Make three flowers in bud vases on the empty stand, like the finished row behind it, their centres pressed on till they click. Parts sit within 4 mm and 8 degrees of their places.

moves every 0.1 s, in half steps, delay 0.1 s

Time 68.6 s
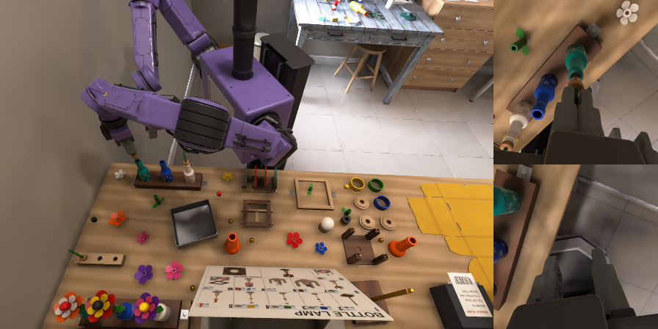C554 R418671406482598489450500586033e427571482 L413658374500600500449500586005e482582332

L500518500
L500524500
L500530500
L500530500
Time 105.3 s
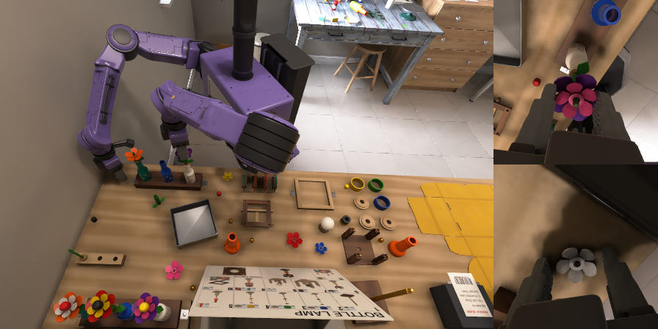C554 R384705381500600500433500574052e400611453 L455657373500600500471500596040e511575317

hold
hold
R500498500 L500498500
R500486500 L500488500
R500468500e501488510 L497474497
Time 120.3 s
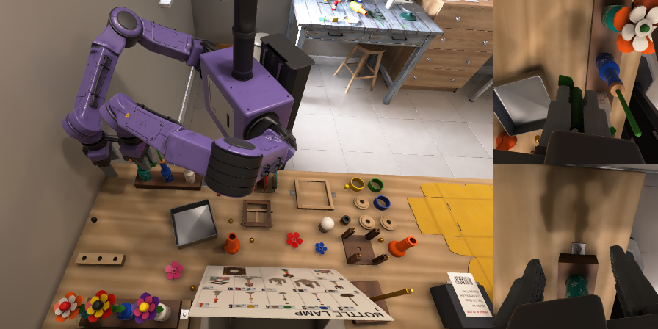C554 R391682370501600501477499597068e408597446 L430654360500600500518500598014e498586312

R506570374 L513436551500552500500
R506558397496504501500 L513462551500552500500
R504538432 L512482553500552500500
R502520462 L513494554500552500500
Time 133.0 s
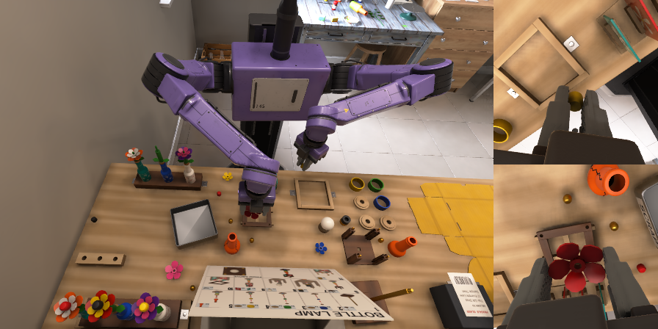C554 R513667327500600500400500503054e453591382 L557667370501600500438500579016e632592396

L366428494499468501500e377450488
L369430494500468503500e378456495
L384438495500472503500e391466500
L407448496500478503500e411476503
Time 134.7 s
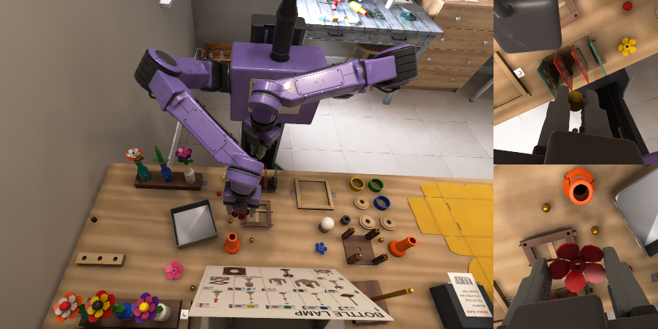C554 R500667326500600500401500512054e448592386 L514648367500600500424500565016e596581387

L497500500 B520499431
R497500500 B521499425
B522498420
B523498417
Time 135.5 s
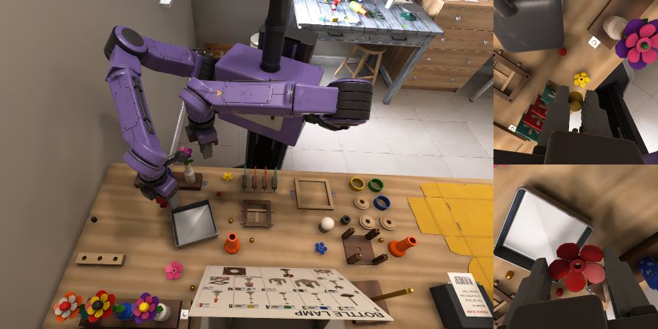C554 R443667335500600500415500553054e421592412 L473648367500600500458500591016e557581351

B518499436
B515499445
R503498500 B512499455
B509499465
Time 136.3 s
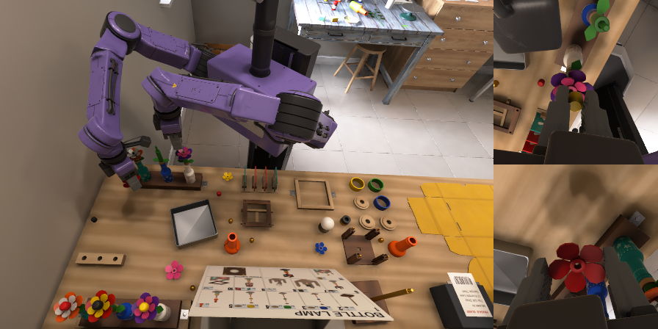C554 R416667350500600500430500571054e412591432 L452648374500600500480500598016e527581338

hold
R500500500
hold
hold
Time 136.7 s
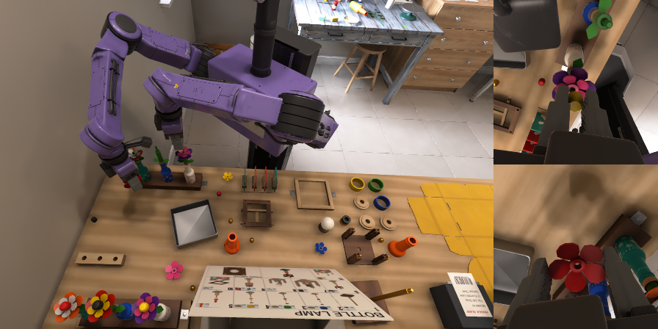C554 R417667350500600500429500571054e412592431 L453648374500600500480500598016e528581338

hold
hold
L507506499
L513512499
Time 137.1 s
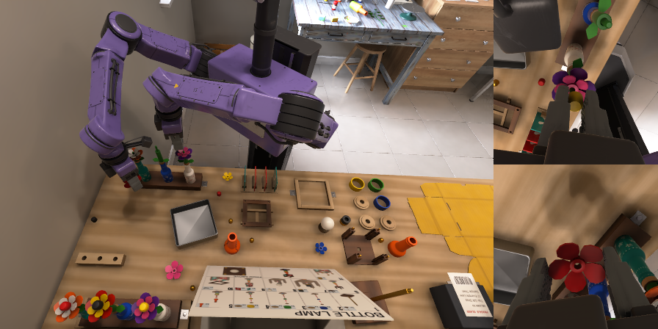C554 R417667350500600500430500571054e412591431 L453648374500600500480500598016e528581338

L514518497
L510520499
L506518500
L503516500
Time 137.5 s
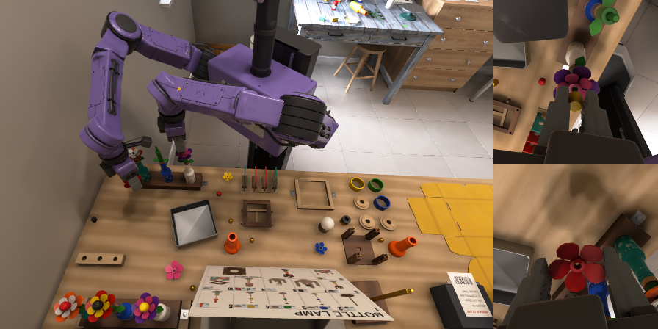C554 R417667350500600500430500571054e412591431 L455651373500600500480500598016e529581337

L500516500
L500518500
L500518500
L500518500
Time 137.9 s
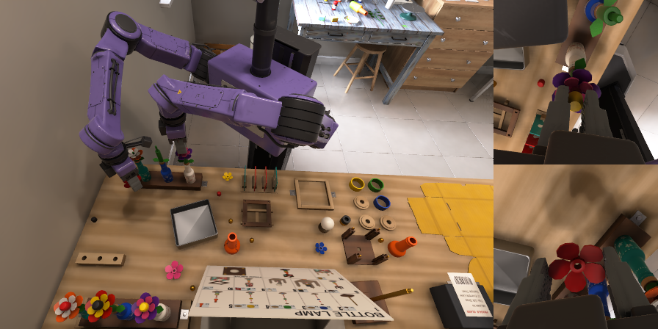C554 R417667350500600500430500571054e412591431 L455654374500600500480500598016e528581337

L500518500
L500518500
L500522500
L500524500
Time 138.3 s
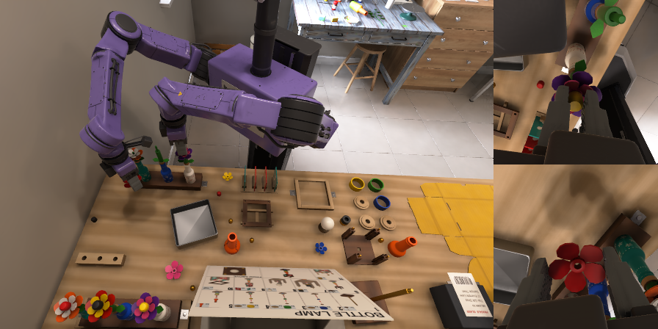C554 R417666350500600500430500571054e412591431 L455655374499600500480500598016e528582337

L500524500
hold
L501516499
L501506499e497508494
L501498499
L500490500
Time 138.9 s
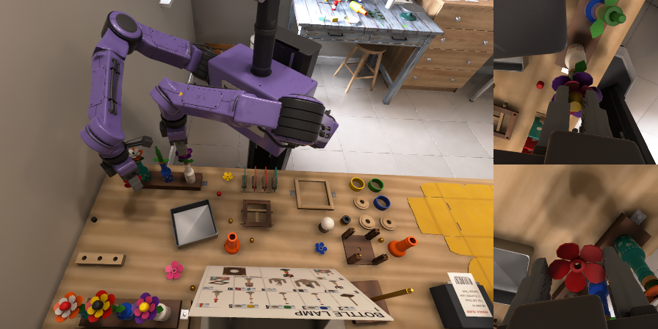C554 R417667350500600500430500571054e412592431 L455655374499600500480500598016e528582337

L500488500
hold
hold
hold
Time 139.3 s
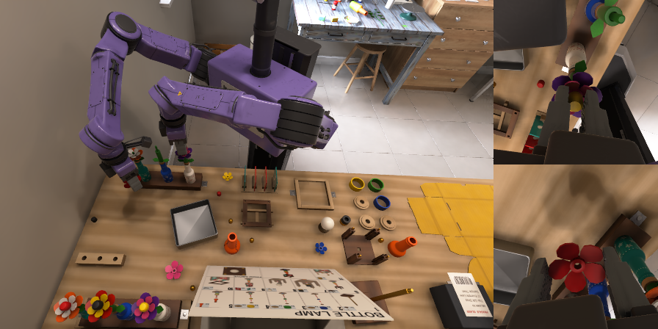C554 R417667350500600500430500571054e412592431 L455654374500600500480500598016e528582337

hold
hold
L500504500
L500510500
hold
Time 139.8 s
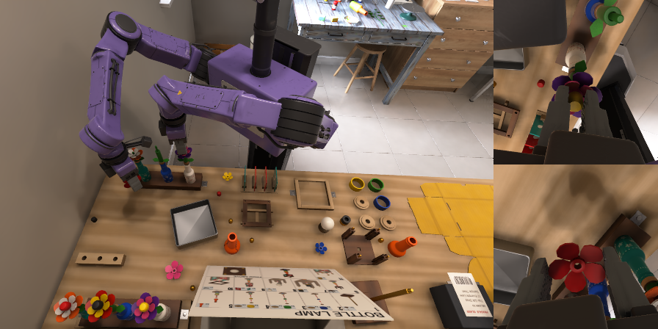C554 R417667350500600500430500571054e412591431 L455654374500600500480500598016e528582337

L500510500500500500513
hold
hold
hold
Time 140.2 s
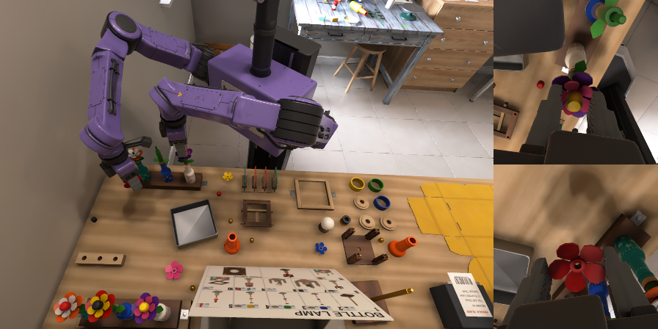C554 R417667350500600500430500571054e412591431 L455655374500600500480500598029e528582337

R501498501 L500498500
R511484511500498500500 L500488500
R522464526500494500500 L506476500
R539436543500490500500 L535474508500506500500
R551416559500488500500 L570486515500512500523e551488481
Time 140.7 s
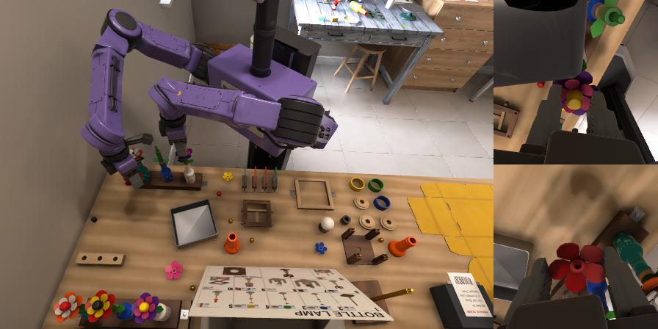C554 R419664352500600500428500570054e412590433 L455653373500600500480500598029e528582337

R561404569500486500500 L596520521500518500500
R567404575500484500500e513456574 L606556523500520500500
R563420570501486499500e510466568 L600590520501518499500
R553442563501486499500e508476557 L590614518501518499500
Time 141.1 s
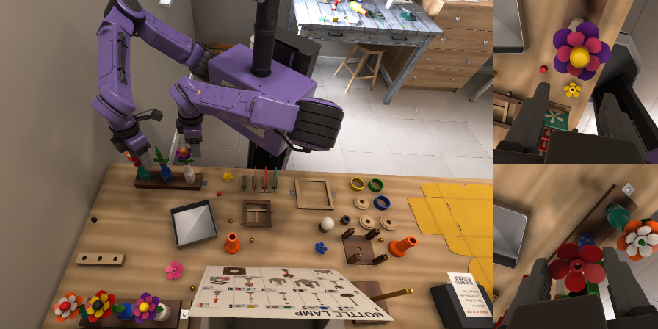C554 R428650362499600499424500565054e414583442 L468656376499600500489500599052e536580333

R535466544e505486537 L580626517501516499500
L578632517501514499500
L575632517501514499500e478538477
L573630515500514500500e471538481
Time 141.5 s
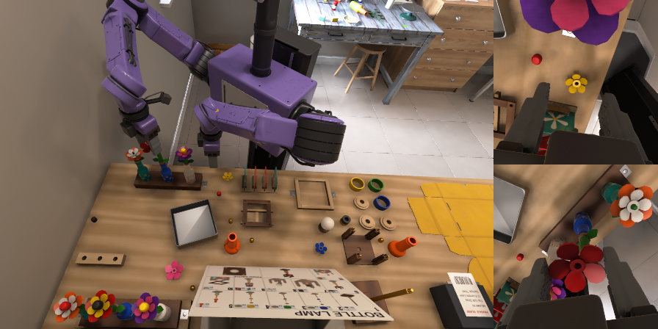C554 R433645368500600499421500561054e415580450 L479673378500600500496500600052e538585328

L565614515500512500500e468536487
L555594514500510500500e469530491
L537560509
hold
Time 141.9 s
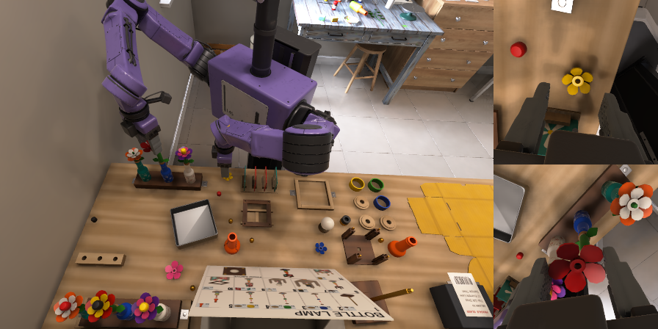C554 R433644368500600500421500561054e415580450 L489691380500600500502500600052e533590326

hold
L503504500
hold
hold
R505506520
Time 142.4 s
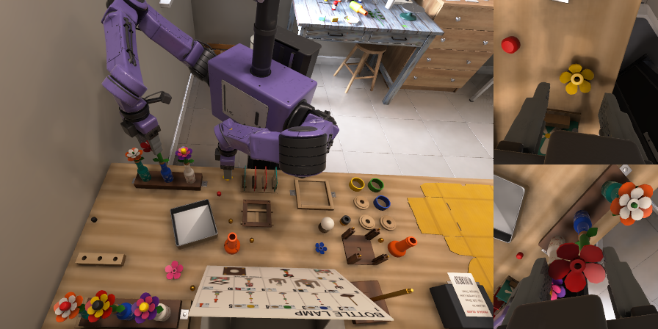C554 R433644368500600500421500561054e415580450 L492695381500600500504500600052e532591326

R509512538 L500502500
R508516540 L499508501
R505518528 L499516501
R501518513 L496522501500498500500
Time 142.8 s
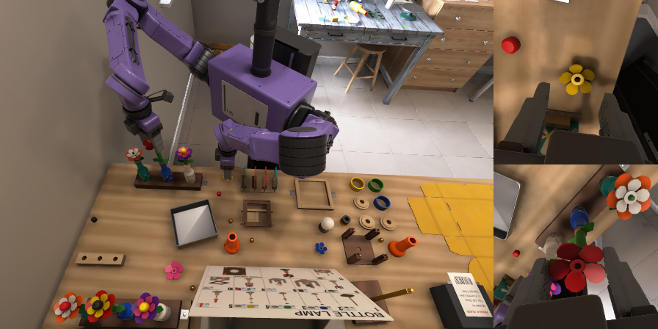C554 R434646372500600500421500561054e415580453 L492695381500600500504500600052e531592326

R500518503 L496528499
R500518500 L496530499500496500500
R500518500 L496532499
R501526501e492510494 L497532500
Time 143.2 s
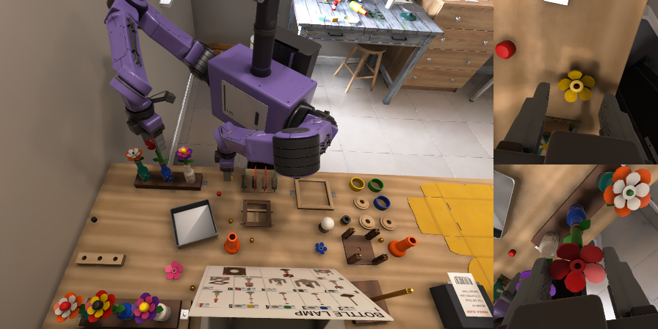C554 R434648374500600500421500561054e414581454 L491699381500600500503500600052e529593326

R500534500e489514491 L499532501
R500536500 L500526500
R500528500
R500518500 L500508500
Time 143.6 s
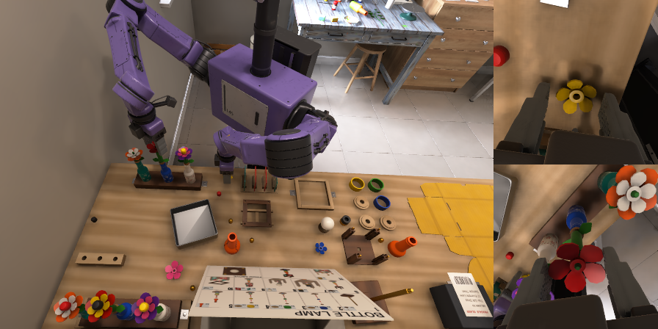C554 R434653374500600500420500561054e413582453 L491704381500600500502500600052e525595327

hold
L500502500
R500500500500500500511 L500500500500500500486
hold
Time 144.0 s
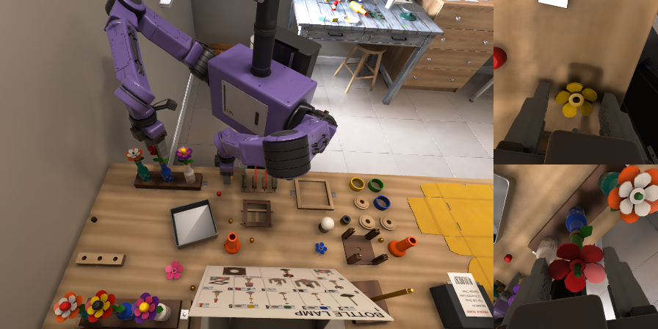C554 R434655374500600500421500561054e412583453 L491705381500600500502500600052e525596327

L500500500
hold
R501496501 L500498500
R501478501 L500486500
R497458497500502500500 L497470500e520488495
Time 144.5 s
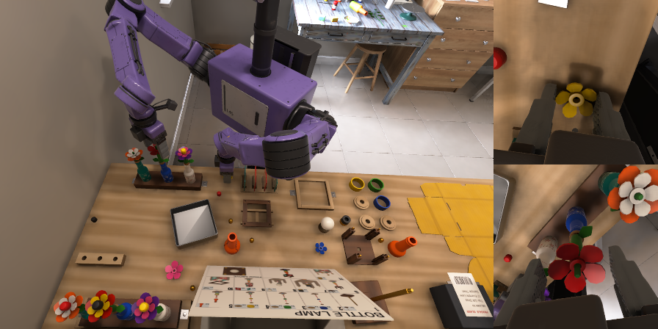C554 R434655374500600500421500561065e412583453 L491705381500600500502500600040e525596327

R473452481499512501500 L489442497500498500500e534478495
R447462460497526503466 L476418495500496500500e544468496
R417492441497538506500 L463392491500494500500e552458499
R399520428496548507500 L455376491500494500500e552456505
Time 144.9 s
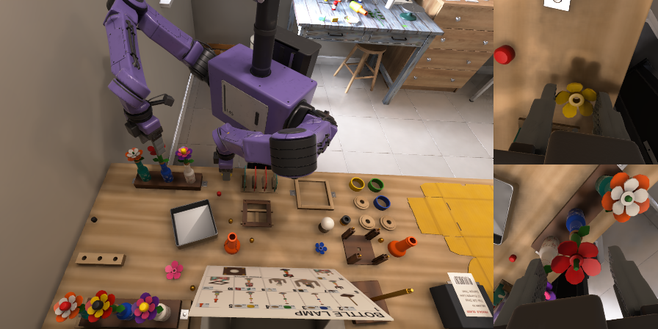C554 R432649372500600499423500564051e414581453 L489698381500600500501500600040e528593326

R388544422494552508500 L451366489500492500500e551456509
R384560420494554508500 L449362491501492499500e545458515
R387576423494552508500 L449360491501492499500e538460519
R389590426494550508500 L448360489501492499500e529462522
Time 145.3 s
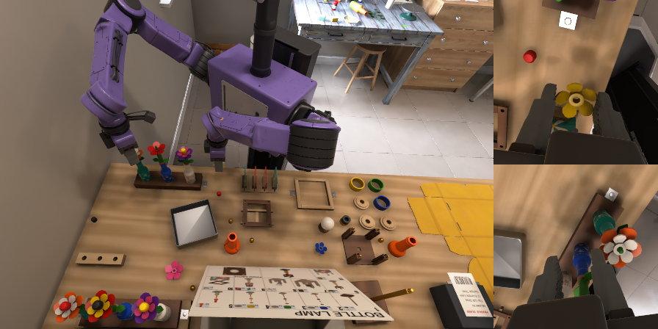C554 R416653361496600498442499581031e414583444 L482679379500600500497500600040e536586327

R395602429494548508500 L442362489500492500500e518464527
R398608432494546508500 L435366488500490500500e505466531
R401612432496546510500 L420380483500488500500e482472537
R402612433496546510500 L403398480500486500500e460480539
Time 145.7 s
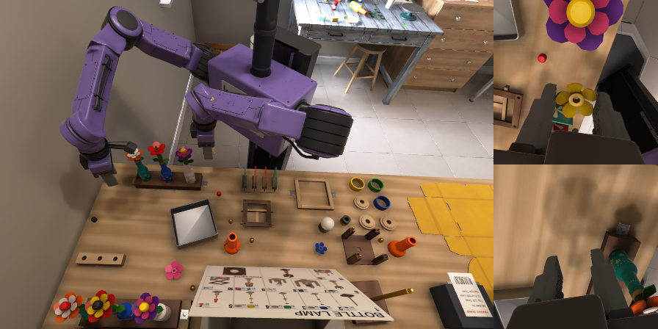C554 R400667350492600498465499594031e412590432 L474659377500600500493500600040e540581331

R402614433497546508500 L382426476500482500500e434494541
R403612435497544508500 L367452473500480500500
R415600444497538508500 L359472470500478500500
R431582452498532507500 L359484470500478500500
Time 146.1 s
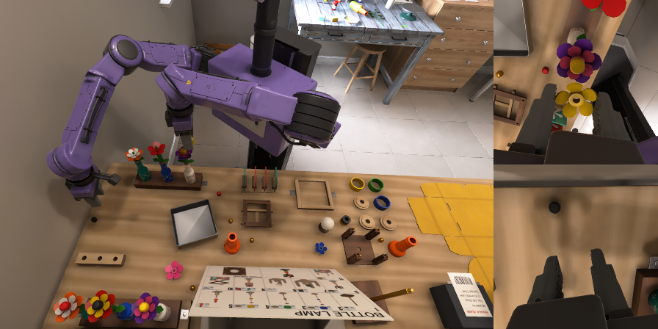C554 R385684340488599499488499599031e413604418 L458645374500600500484500599040e532579337

R457554470 L373494473499480501500
R478530483499512504500 L396500479500484503500e422536540
L431502486e447530523
hold
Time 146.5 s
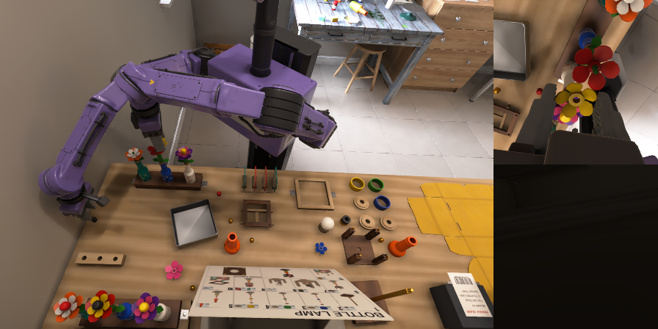C554 R376694334485599501501499600031e416617408 L438643370501600501474500597040e518583345

L485502496
L496502499499498501500
L499502499
hold
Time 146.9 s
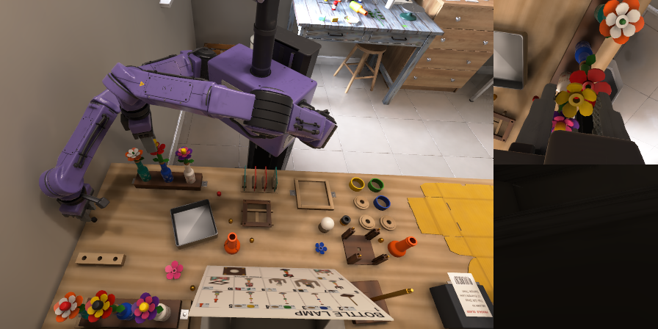C554 R376694334484599501503500600031e416618408 L434643369500600501472499596040e515585346

L500502503
L503506517
L502512531
L502518531
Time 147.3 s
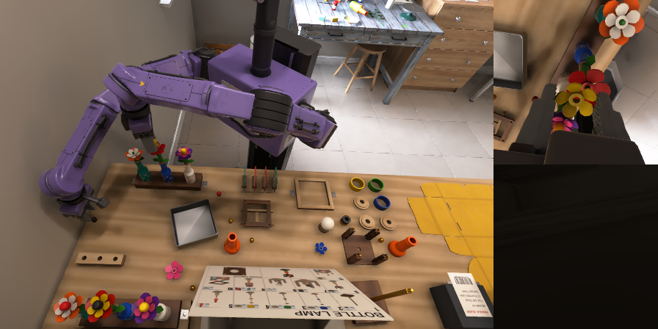C554 R376694334484599501502500600031e416618408 L434644369500600500471500596040e514585347

L502520523
L501518510
R500500500 L501516501
L501516499
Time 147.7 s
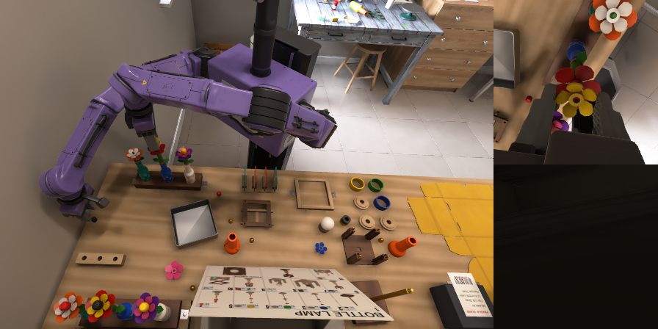C554 R376694334484599501503500600031e416618408 L434647374500600500471500596040e514585348

L500518500
L500522500
L500526500
L500522500
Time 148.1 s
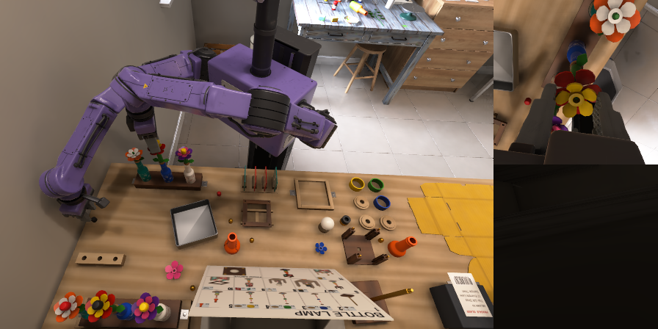C554 R376694334484599501502500600031e416618408 L434650373500600500471500596040e513586347

L500518500500500500509
hold
hold
hold
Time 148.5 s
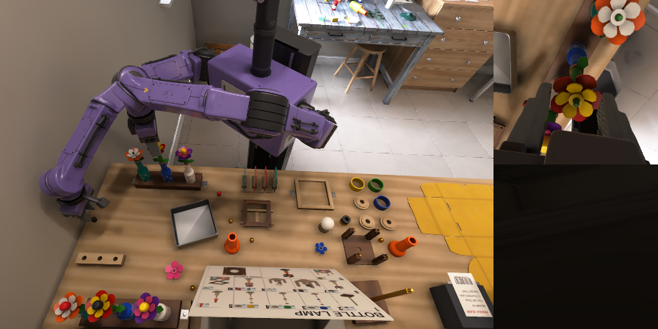C554 R376694334484599501502500600031e416618408 L434652373500600500471500596049e513586347

L500498500
L500488500
L506474500e509494497
L531462495e531480486
L564456485500500500482e560468470
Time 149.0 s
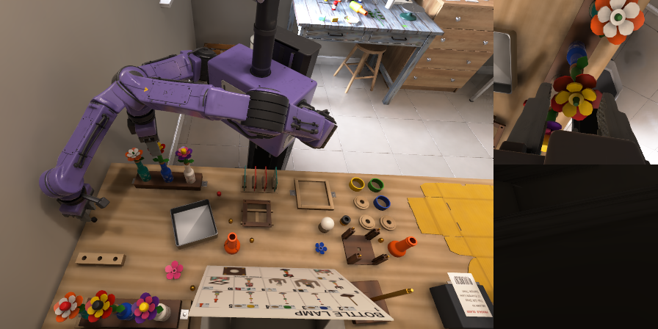C554 R376694334484599501502500600031e416618408 L434652373500600500471500596049e513586347

L599466476e588460453
L625482471e610462444
L640502470e621470438
L645518468e625480440
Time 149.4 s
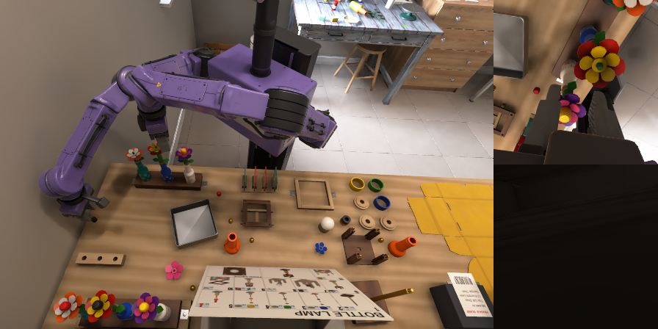C554 R376694334484599501502500600031e416618408 L445646371500600500471500596031e524581341

L639544471e614496442
L625570474e597510445
L602600479e566524450
L579624484e535534455
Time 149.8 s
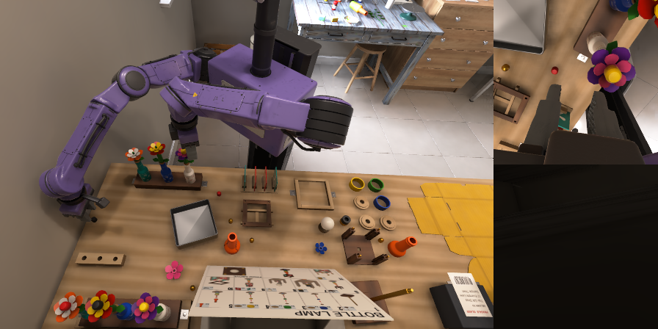C554 R376694334484599501502500600031e416618408 L466650366499600500471500596031e542579332

L561638488e509540461
L550644491e492544463
L545644492e482546467
L543642492e476548470
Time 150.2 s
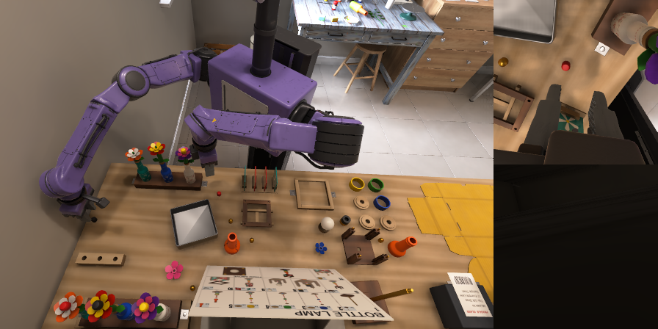C554 R376694334484599501502500600031e416618408 L477670363500600500471500596031e545584326

L538626493e475544474
L530602496e476538481
L520566497e485526487
L511536500
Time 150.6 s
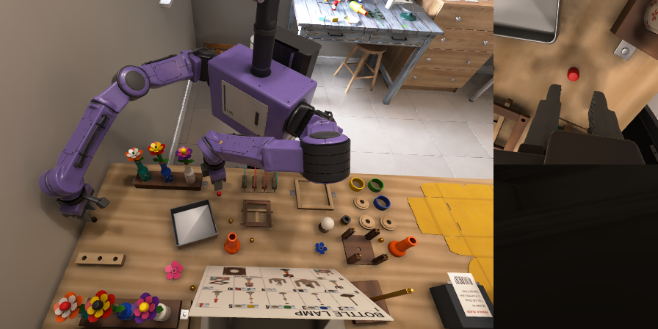C554 R376694334484599501502500600031e416617408 L482688362500600500471500596031e542591322

hold
hold
hold
hold
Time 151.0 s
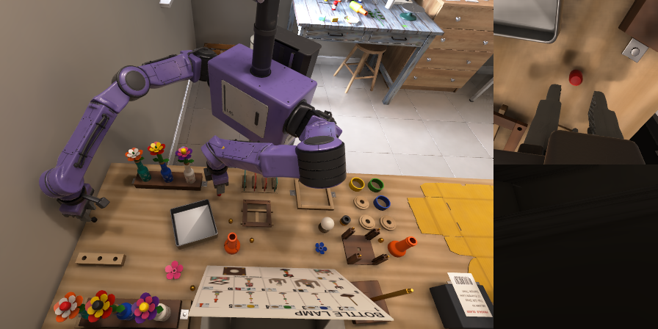C554 R376694334484599501502500600031e416618408 L484694362500600500472500596031e541593321

R497516500
R494532500
R494550500
R494558500
R497550500
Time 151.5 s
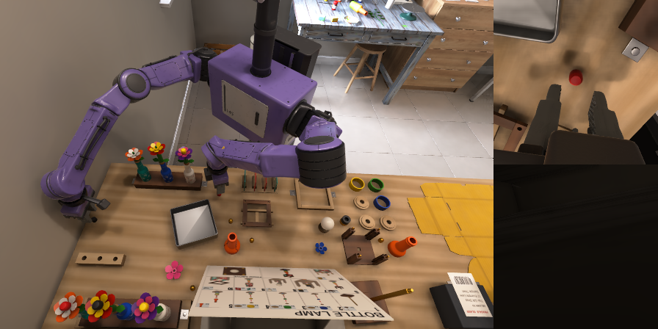C554 R376698334484599501503500600031e416620407 L484694362500600500472500596031e541593321

R499536499
R500520500
hold
hold
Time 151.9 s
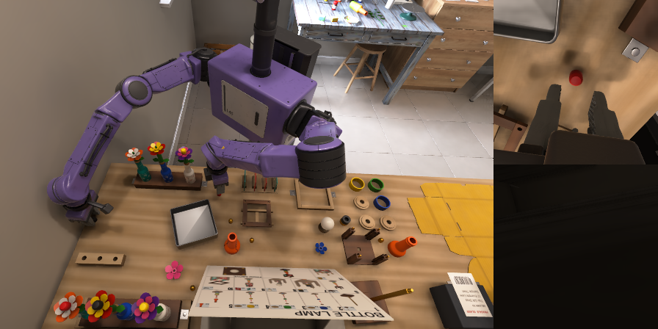C554 R375704334484599501502500600031e417624406 L484694362500600500472500596031e541593321

R500502500500500500469
hold
hold
hold
